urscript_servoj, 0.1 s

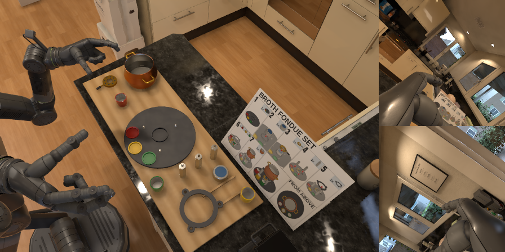R joints 29 125 28 141 -121 96 -2, 296 -373 622, 99 -9 12, -9 -100 1, 96, tips 15 -12 123, 23 106 124, 6 106 125, -10 40 66, -21 39 60. L joints 33 7 -8 135 29 -70 90, 455 59 411, 37 -93 2, -93 -37 -8, 96, tips 15 12 123, 23 -106 124, 6 -106 125, -10 -40 67, -21 -39 60. Torso joints 388. Base. Camera 309 -640 1074, 30 45 -84, 84 -55 0
servoj([0.5018, 2.1753, 0.4851, 2.4637, -2.1166, 1.6749, -0.0390]) # right
rq_move(0) # right
set_thumb([0.015, -0.012, 0.123]) # right
set_index([0.023, 0.106, 0.124]) # right
set_middle([0.006, 0.106, 0.125]) # right
set_ring([-0.010, 0.040, 0.066]) # right
set_little([-0.021, 0.039, 0.060]) # right
servoj([0.5783, 0.1218, -0.1432, 2.3556, 0.5026, -1.2218, 1.5717]) # left
rq_move(0) # left
set_thumb([0.015, 0.012, 0.123]) # left
set_index([0.023, -0.106, 0.124]) # left
set_middle([0.006, -0.106, 0.125]) # left
set_ring([-0.010, -0.040, 0.067]) # left
set_little([-0.021, -0.039, 0.060]) # left
set_torso([0.388])
set_base([0.000, 0.000, 0.0000])

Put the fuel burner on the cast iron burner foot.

servoj([0.4981, 2.1740, 0.4819, 2.4653, -2.1224, 1.6744, -0.0354]) # right
set_ring([-0.010, -0.040, 0.066]) # left
